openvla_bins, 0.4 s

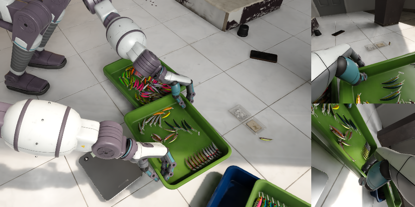R 13 245 818, 24 88 42, 88 -38 29, 7, tips 23 47 152, 30 74 154, 6 74 154. L 127 1 1040, 23 88 42, -87 38 -31, 0, tips 21 -50 153, 30 -72 154, 6 -66 154. Camera 877, -1 -65 -76

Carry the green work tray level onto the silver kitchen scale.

63 139 121 129 151 152 0 128 128 128 128 128 128 128 128 128 104 153 107 129 150 154 0 128 128 128 128 128 128 128 128 128
